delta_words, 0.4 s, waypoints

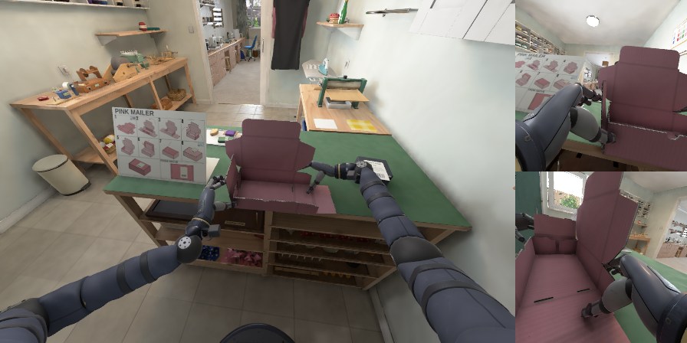R 183 511 512, -66 75 -9, -60 -45 66, 94, tips 22 -5 125, 21 103 125, 4 104 126, -13 103 122, -28 102 104. L -99 465 407, 59 42 69, 38 61 -70, 78, tips 14 -3 126, 21 -92 128, 4 -99 125, -13 -96 122, -28 -97 106. Base. Head 2 42. Camera 548, 0 67 74, 100 0 0

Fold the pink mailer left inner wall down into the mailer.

R left 4 down 12 near 1 tipaway 1 tipleft 1 open 1t493497499i500499501m500499500r500498500l500499501 L down 1 away 2 tipaway 0 close 1t500499500i501496498m500500500r500499500l500501500 B500500500 E499500
